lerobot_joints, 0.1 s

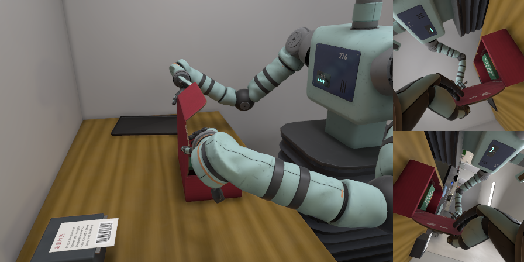R joints 33 24 13 89 138 -116 -83, 508 -190 191, 59 68 -43, -65 72 24, 19, tips 13 24 105, 18 54 105, 3 57 105. L joints 41 41 -19 84 147 -88 -106, 524 129 191, 52 -74 -43, 73 65 -23, 20, tips 12 -22 104, 18 -54 105, 4 -55 105. Torso joints 290. Base. Camera 620 701 481, -18 -90 -40, -98 19 0
{"right_j1.pos": 32.7, "right_j2.pos": 24.4, "right_j3.pos": 12.8, "right_j4.pos": 89.2, "right_j5.pos": 138.0, "right_j6.pos": -116.2, "right_j7.pos": -83.2, "right_grip.pos": 23, "right_thumb_x.pos": 12.8, "right_thumb_y.pos": 24.1, "right_thumb_z.pos": 104.9, "right_index_x.pos": 17.8, "right_index_y.pos": 54.0, "right_index_z.pos": 105.3, "right_middle_x.pos": 3.4, "right_middle_y.pos": 56.7, "right_middle_z.pos": 104.9, "left_j1.pos": 40.9, "left_j2.pos": 41.1, "left_j3.pos": -18.6, "left_j4.pos": 83.6, "left_j5.pos": 147.5, "left_j6.pos": -87.6, "left_j7.pos": -106.5, "left_grip.pos": 25, "left_thumb_x.pos": 12.5, "left_thumb_y.pos": -21.7, "left_thumb_z.pos": 104.3, "left_index_x.pos": 17.6, "left_index_y.pos": -54.2, "left_index_z.pos": 105.5, "left_middle_x.pos": 3.6, "left_middle_y.pos": -54.6, "left_middle_z.pos": 105.1, "t1.pos": 289.7, "forward.pos": 0.0, "left.pos": 0.0, "turn_left.pos": 0.0}

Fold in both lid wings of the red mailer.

{"right_j1.pos": 32.6, "right_j2.pos": 24.4, "right_j3.pos": 12.8, "right_j4.pos": 89.4, "right_j5.pos": 137.9, "right_j6.pos": -116.2, "right_j7.pos": -83.2, "right_grip.pos": 20, "right_thumb_x.pos": 12.9, "right_thumb_y.pos": 22.8, "right_thumb_z.pos": 103.8, "right_index_x.pos": 17.9, "right_index_y.pos": 49.0, "right_index_z.pos": 105.3, "right_middle_x.pos": 3.4, "right_middle_y.pos": 55.1, "right_middle_z.pos": 105.0, "left_j1.pos": 40.8, "left_j2.pos": 41.1, "left_j3.pos": -18.5, "left_j4.pos": 83.8, "left_j5.pos": 147.4, "left_j6.pos": -87.5, "left_j7.pos": -106.4, "left_grip.pos": 21, "left_thumb_x.pos": 12.5, "left_thumb_y.pos": -21.8, "left_thumb_z.pos": 104.3, "left_index_x.pos": 17.6, "left_index_y.pos": -48.7, "left_index_z.pos": 105.5, "left_middle_x.pos": 3.6, "left_middle_y.pos": -55.7, "left_middle_z.pos": 105.2, "t1.pos": 289.7, "forward.pos": 0.0, "left.pos": 0.0, "turn_left.pos": 0.0}
